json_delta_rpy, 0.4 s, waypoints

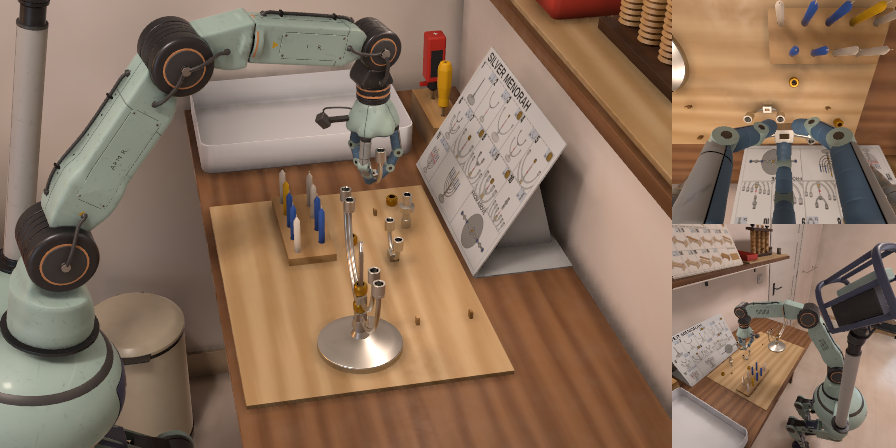R 529 84 177, 0 0 -100, 55 83 1, 18, tips 0 -18 146, 16 9 147, -13 7 146. Base. Camera 27 -1601 1201, 21 81 -54, 97 -25 0

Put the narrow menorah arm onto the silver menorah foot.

{"arm": {"position": {"x": -44.9, "y": -125.3, "z": 68.1}, "rotation": {"roll": -0.4, "pitch": 0.2, "yaw": -0.4}, "grip": 0.02, "thumb": {"thumb_x": 0.0, "thumb_y": 21.3, "thumb_z": -11.4}, "index": {"index_x": -27.3, "index_y": -16.5, "index_z": -18.4}, "middle": {"middle_x": 24.4, "middle_y": -13.9, "middle_z": -17.3}}}
